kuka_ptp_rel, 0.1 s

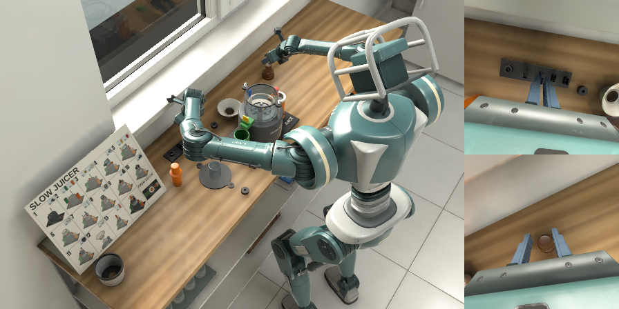R joints 76 18 -91 48 -120 42 36, 739 -166 878, 64 6 -76, 11 -99 1, 40. L joints 87 46 -105 77 -100 62 50, 588 326 868, 25 7 -97, 26 -96 0, 8. Torso joints 401. Base. Camera -565 865 2271, 53 -34 -78, -55 -84 0

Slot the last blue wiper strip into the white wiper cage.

R: PTP_REL {A1 -0.01, A2 -0.05, A3 0.01, A4 -0.10, A5 0.04, A6 -0.02, A7 -0.07}
L: PTP_REL {A1 -0.07, A2 -0.08, A3 0.01, A4 -0.14, A5 0.01, A6 -0.05, A7 -0.05}
L: GRIP(0.0)
